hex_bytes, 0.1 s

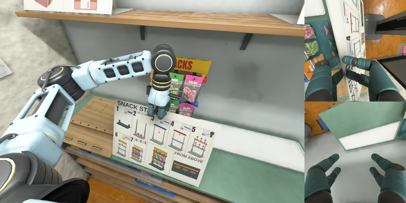R 512 271 122, 30 85 44, -82 -1 58, 73, tips 18 -44 131, 19 45 131, -19 44 131, -19 -45 131. L 23 363 314, -3 99 -10, -44 -10 -89, 0, tips 19 -17 112, 19 -27 133, -19 -22 134, -19 -13 112. Base. Head 28 42. Camera 670, 0 67 74, 100 0 0

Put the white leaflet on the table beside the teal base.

8008008008008008005988008008008008008008008008008008008008BA7CB82B800800800FFF800800800800800800800800800800800800800800800800800
